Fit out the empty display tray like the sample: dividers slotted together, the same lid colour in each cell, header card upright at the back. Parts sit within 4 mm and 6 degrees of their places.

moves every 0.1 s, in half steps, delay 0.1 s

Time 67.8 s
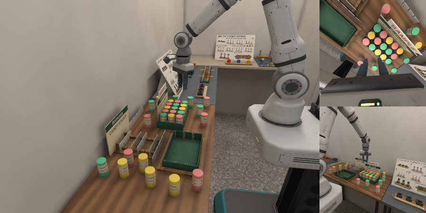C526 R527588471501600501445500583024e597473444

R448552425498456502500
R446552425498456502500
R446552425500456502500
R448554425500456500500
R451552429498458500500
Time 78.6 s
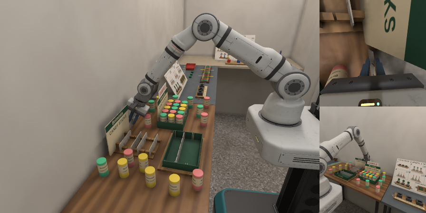C526 R460633472460591511413458525016e547514450

hold
R500498500
hold
hold
R502498500
R504490499
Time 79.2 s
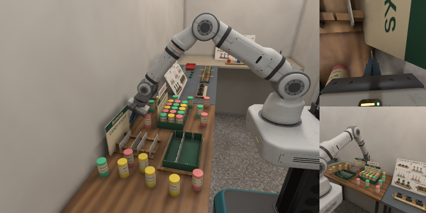C526 R459633472460591511413458525001e547514450

R508478499
R514460496
R517442495
R527422492500500498500
R536412484499500496500
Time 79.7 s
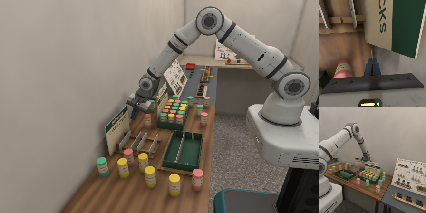C526 R463623471460591512413458525001e554504448

R542418459498500490500
R543436435498500486500
R531460412498500484500
R519482398497500482500
R510496391497500482500
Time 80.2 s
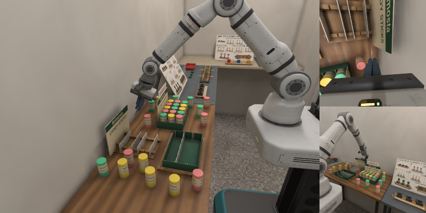C526 R472606458467594510410466526001e562493440

R505500390496500484500
R507504390496500486500
R514508391496500486500
R527510397498500486500
R546512404498500486500
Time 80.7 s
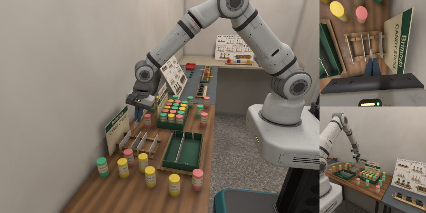C526 R475607425483598508406481527001e560494424

R566512415496500486500
R580512427496500486500
R592514437496500486500
R597516447498500488500
R598516455498500490500
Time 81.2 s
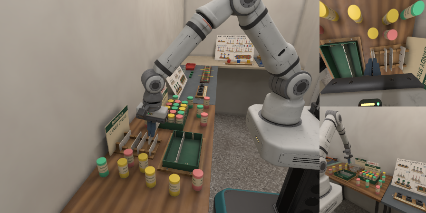C526 R496611404495600505404493527001e567490415

R601518460498500490500
R598522467497500492500
R589524472
R570524481499500496500
R549522488
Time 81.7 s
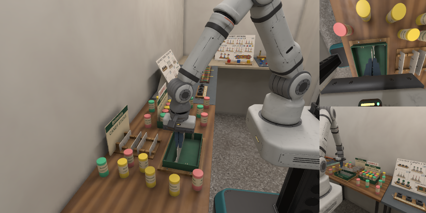C526 R519616395500600504404499527001e574485411

R523514494
hold
hold
R500500500
hold
R500508500
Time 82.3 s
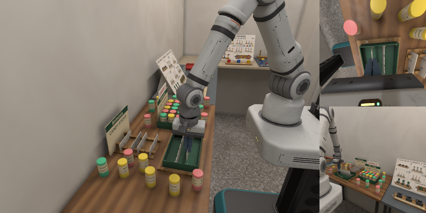C526 R526619393501600504404500527001e575485410

R500514500500498500500
R498516500
R500514500
R500510498
R499508496498500502500
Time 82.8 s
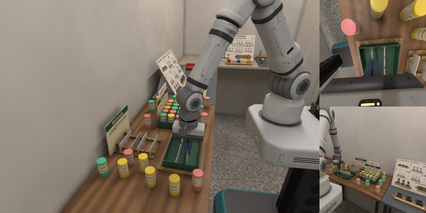C526 R525622393501600504404500527001e573487409

R500510498494500503500
R500516502494500501500
R500524502496500501500
R500530502
R500530502498500500500
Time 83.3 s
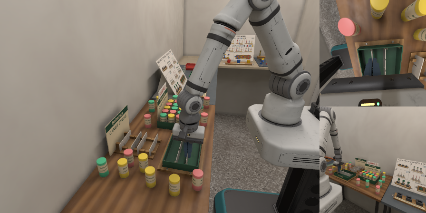C526 R525626393500600501404500527001e571488409

R500526500
R500514500
hold
hold
hold
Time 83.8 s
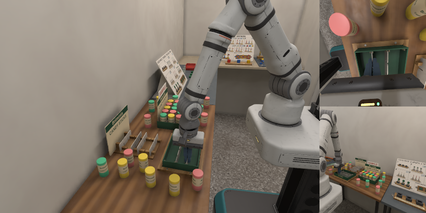C526 R525632393500600500404500527001e567491408

hold
R500500500500500500518
hold
hold
hold
hold
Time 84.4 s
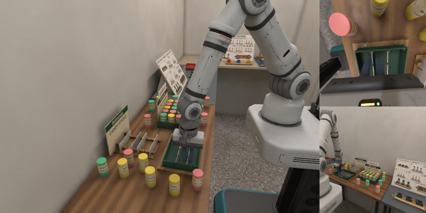C526 R525632393500600500404500527019e567491408

hold
R502490500
R502472500
R489454508
R471444523
